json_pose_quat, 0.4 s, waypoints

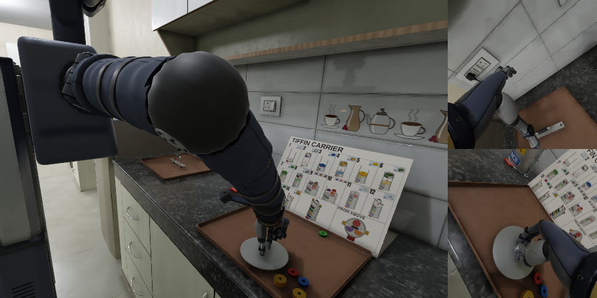R 403 -400 28, 0 0 -100, 87 49 0, 14, tips 16 32 124, 24 60 125, 6 62 125, -10 40 63, -21 39 56. L 590 355 318, 17 0 -98, -98 3 -17, 96, tips 15 37 106, 21 -130 107, 4 -131 108, -13 -131 105, -30 -124 84. Base. Camera -26 -742 426, 61 76 -23, 78 -62 4
{"right": {"position": [0.403, -0.400, 0.028], "rotation": [0.001, 0.506, 0.863, 0.000], "gripper": 0.014, "thumb": [0.016, 0.032, 0.124], "index": [0.024, 0.060, 0.125], "middle": [0.006, 0.062, 0.125], "ring": [-0.010, 0.040, 0.063], "little": [-0.021, 0.039, 0.056]}, "left": {"position": [0.590, 0.355, 0.318], "rotation": [0.061, -0.695, 0.714, -0.062], "gripper": 0.096, "thumb": [0.015, 0.037, 0.106], "index": [0.021, -0.130, 0.107], "middle": [0.004, -0.131, 0.108], "ring": [-0.013, -0.131, 0.105], "little": [-0.030, -0.124, 0.084]}, "base": [0.000, 0.000, 0.000]}

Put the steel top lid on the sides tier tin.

{"right": {"position": [0.413, -0.387, 0.092], "rotation": [0.001, 0.506, 0.863, 0.001], "gripper": 0.000, "thumb": [0.017, 0.051, 0.118], "index": [0.023, 0.053, 0.122], "middle": [0.006, 0.051, 0.121], "ring": [-0.010, 0.040, 0.059], "little": [-0.021, 0.040, 0.053]}, "left": {"position": [0.590, 0.355, 0.317], "middle": [0.005, -0.131, 0.108], "ring": [-0.013, -0.131, 0.104], "little": [-0.030, -0.125, 0.084]}}
